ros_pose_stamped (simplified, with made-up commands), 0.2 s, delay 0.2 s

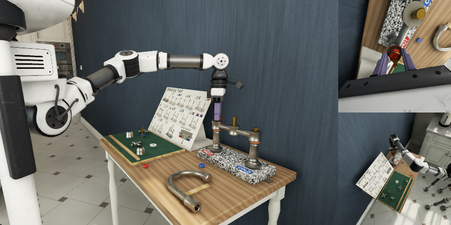R 784 -283 180, -1 0 -100, -97 -25 1, 35. Base. Camera -14 -577 372, 81 55 -20, 56 -83 -1
pose: {position: {x: 0.7843, y: -0.2829, z: 0.1805}, orientation: {x: 0.791, y: -0.612, z: -0.002, w: 0.003}}
gripper: {position: 0.0353}
base: {forward: 0.0000, left: 0.0000, turn_left: 0.000}

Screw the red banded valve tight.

pose: {position: {x: 0.7844, y: -0.2829, z: 0.1805}, orientation: {x: 0.791, y: -0.611, z: -0.002, w: 0.003}}
gripper: {position: 0.0003}
base: {forward: -0.0001, left: 0.0000, turn_left: 0.000}
